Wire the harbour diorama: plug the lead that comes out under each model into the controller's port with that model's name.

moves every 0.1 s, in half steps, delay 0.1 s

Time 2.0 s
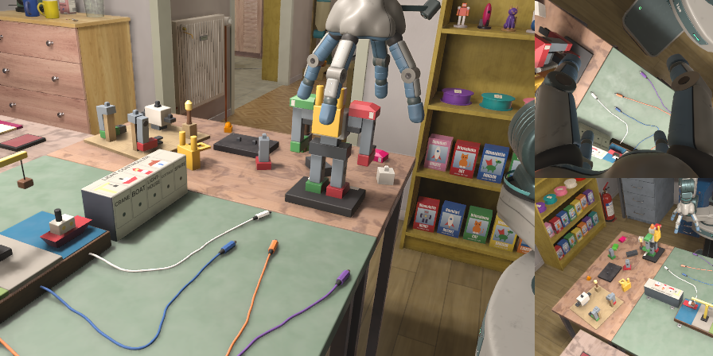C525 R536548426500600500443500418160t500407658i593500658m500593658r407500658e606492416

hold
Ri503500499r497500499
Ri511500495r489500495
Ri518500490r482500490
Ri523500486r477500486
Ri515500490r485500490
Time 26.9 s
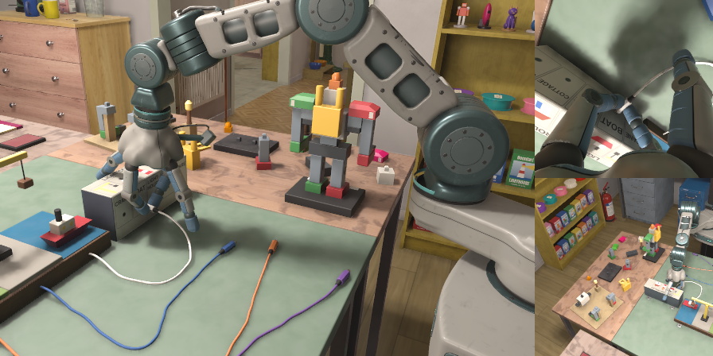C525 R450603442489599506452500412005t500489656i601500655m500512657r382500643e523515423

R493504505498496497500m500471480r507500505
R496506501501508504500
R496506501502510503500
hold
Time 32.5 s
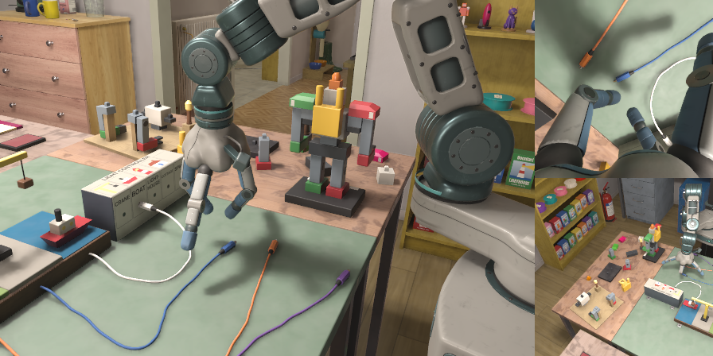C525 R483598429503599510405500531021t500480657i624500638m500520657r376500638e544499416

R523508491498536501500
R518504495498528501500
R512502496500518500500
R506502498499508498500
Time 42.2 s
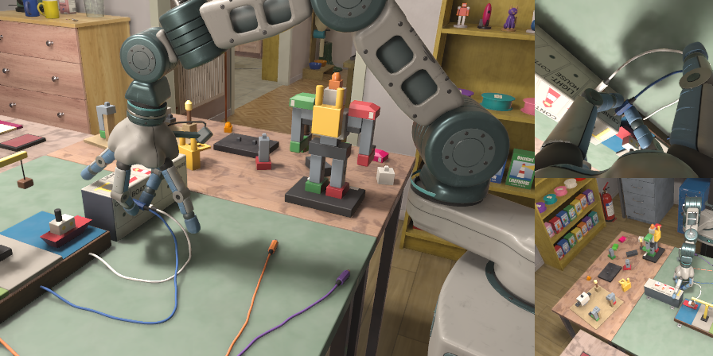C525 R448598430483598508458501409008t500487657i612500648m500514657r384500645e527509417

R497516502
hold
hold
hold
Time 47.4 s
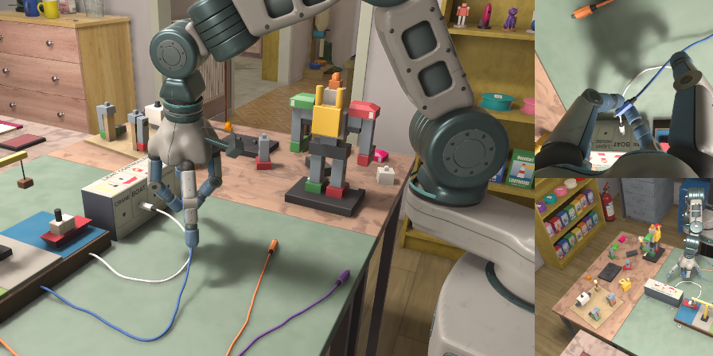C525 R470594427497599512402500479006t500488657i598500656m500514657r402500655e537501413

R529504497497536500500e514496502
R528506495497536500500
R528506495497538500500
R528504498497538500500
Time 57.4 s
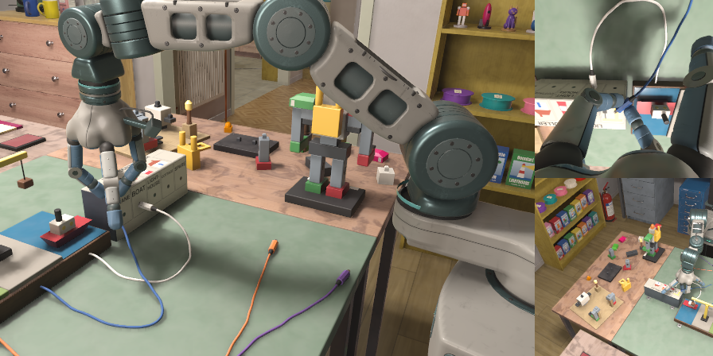C525 R437590429496600508406499465008t500487657i619500642m500513656r379500641e509520410

hold
hold
R500508500i501500499
R497508500
hold
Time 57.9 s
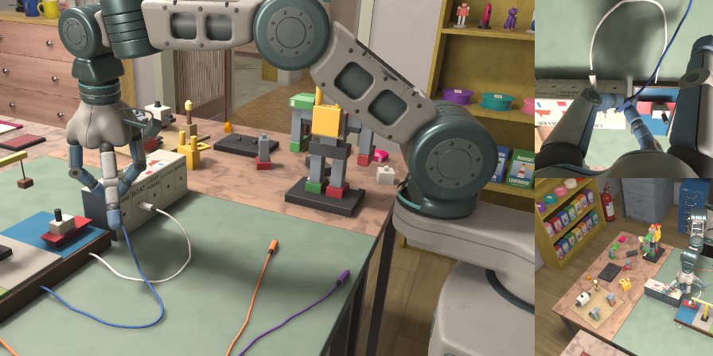C525 R437590429496600508406499465007t500487657i620500641m500513656r379500641e509520410

R500508500
R503508500
hold
R500508500
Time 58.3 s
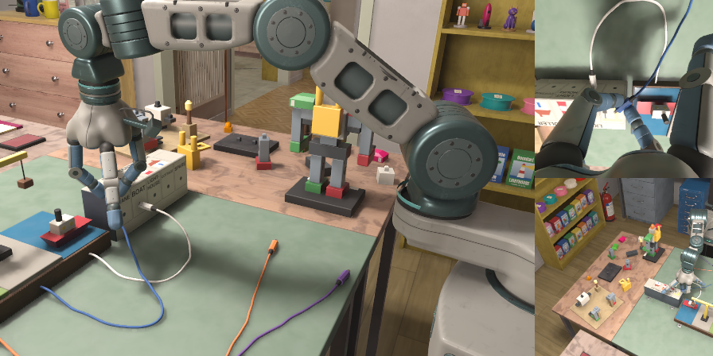C525 R437590429496600508406499465008t500487657i621500641m500513656r379500641e510520410

hold
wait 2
R500510500
R497510500
Rm500500501
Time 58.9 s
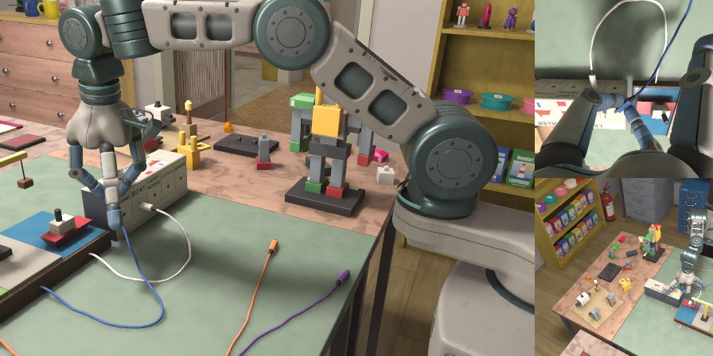C525 R437590429496600508406499465007t500487657i621500641m500513656r379500641e510520410

R500510500
R503510500
hold
R500510500
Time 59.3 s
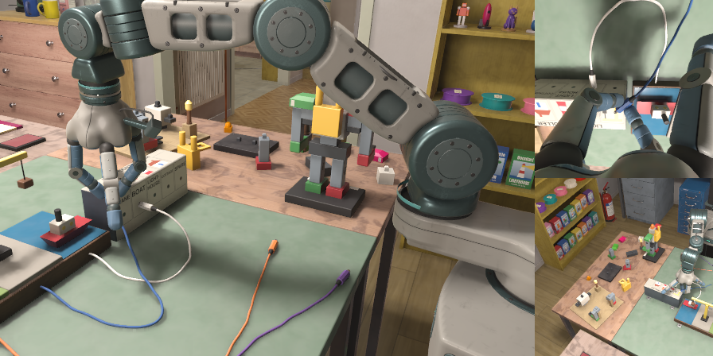C525 R437590429496600508406499465008t500487657i621500641m500514657r379500641e510520410

hold
hold
R500506500t500501500m500497499
R502502499t500502499i499500501m500496498r501500501
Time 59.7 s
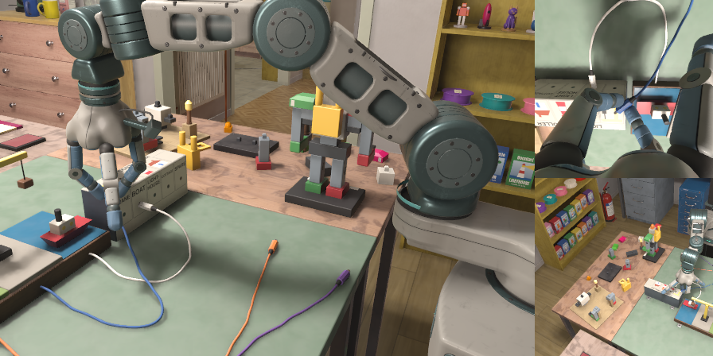C525 R437590429496600508406499465008t500487657i621500641m500514657r379500641e509521410

R506494498499498498500i498500502r502500502
R513486498502494499500i497500502r503500502
R522484499504482502500i497500502r503500502
R530488501507472503500i497500502r503500502
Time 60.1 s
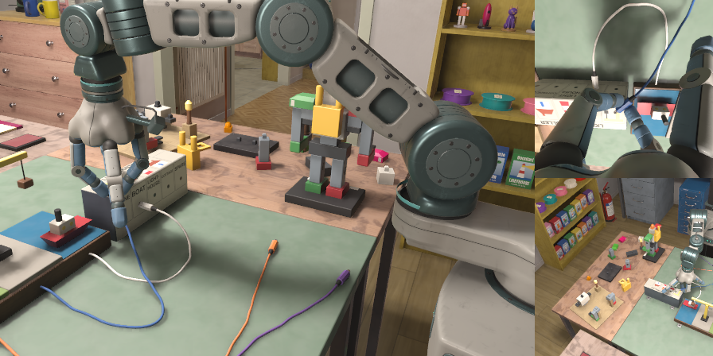C525 R439589429496600509408500462008t500487657i619500643m500514657r381500643e511519409

R535494508507466503500i494500504r506500504
R532500507507462503500
R527504503505462504500
R521506502505462504500
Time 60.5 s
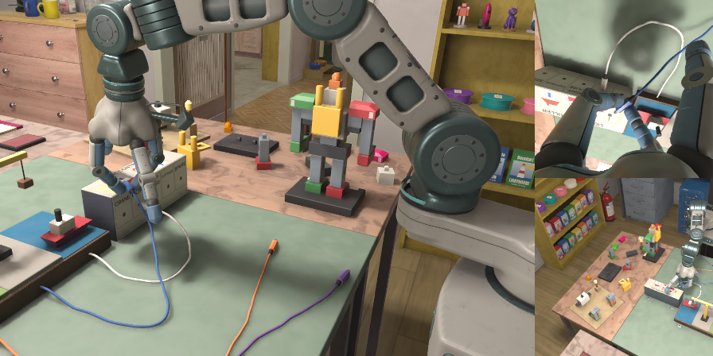C525 R445588430491599512421500439008t500487657i613500646m500514657r387500646e520511411

R516508501503462505500i498500502m500495498r501500501e533486519
R512512499502462503500
R510518500501462502500
R504524499501462502500
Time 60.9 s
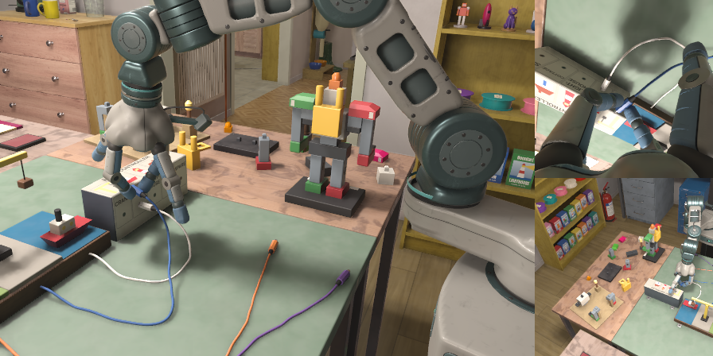C525 R448590430485598512441500420008t500486657i612500648m500514657r388500647e527507414

R500532500500470500500
R498538504499478498500
R492538503498488497500
R492530503
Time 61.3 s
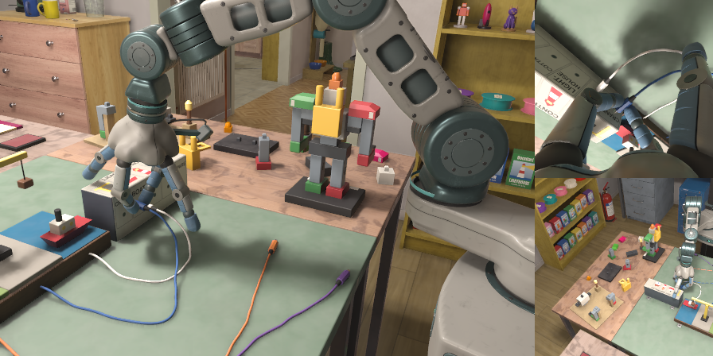C525 R448597431483598508458500409008t500486657i611500648m500514657r388500648e527508417

R496516501499500498500
hold
hold
R500510500498500497500t500504498i501500499m500493496
R500516500t500510495i500500499m500484491r503500502
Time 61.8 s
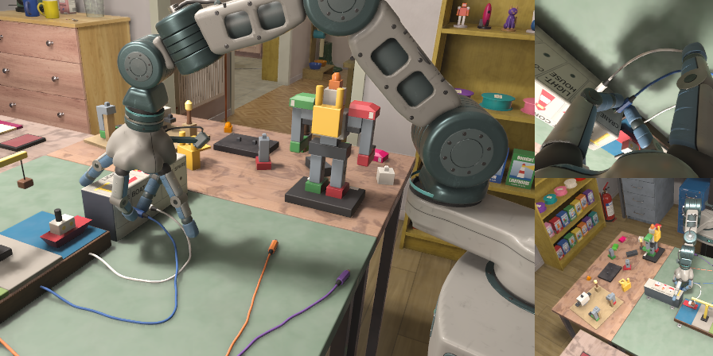C525 R447600431484598508459500409008t500486657i611500648m500514657r386500646e525510417

R500520500t500516491i497500502m500475484r507500505
R500518500t500518489i493500505m500472482r507500505
R501516502i493500504r507500505
R501514502498500494500i493500504m500473482r507500505
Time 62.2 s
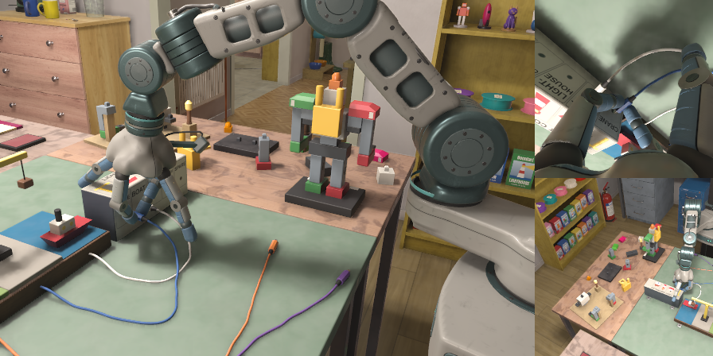C525 R447602431483598507459500409005t500488656i609500650m500512657r382500644e524511417

hold
Ri494500503r507500505
hold
hold
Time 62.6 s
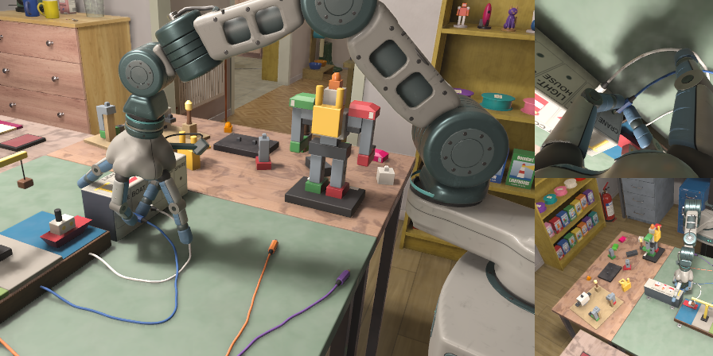C525 R447603431483598508459500409005t500488656i602500654m500512657r381500643e524511417

hold
R496512501497506492500
R491516501497512492500
R491514504497512492500
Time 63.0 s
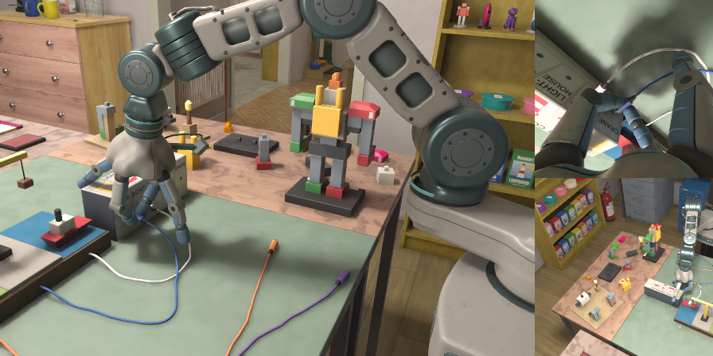C525 R446603431483598508458500409005t500488656i599500655m500512657r381500642e523512417

R493510505
R493508507495504489500
R491504509494502487500
R491502509492494486500
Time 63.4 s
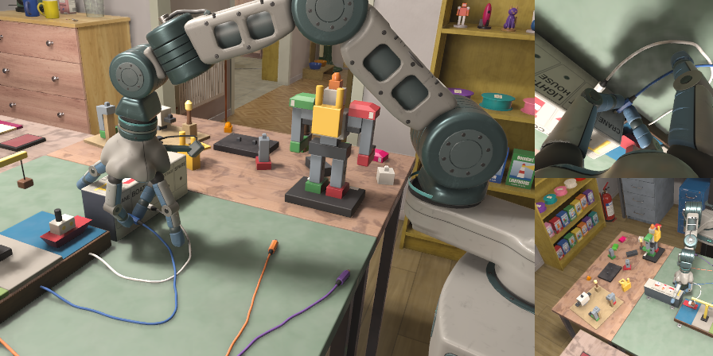C525 R445603431486599508453500412005t500488656i598500655m500512657r382500643e521514417

R494500509491486487500
R493502507492482486500
R493504507495484489500t500516490i499500501m500472481r507500505
R492504503498496497500
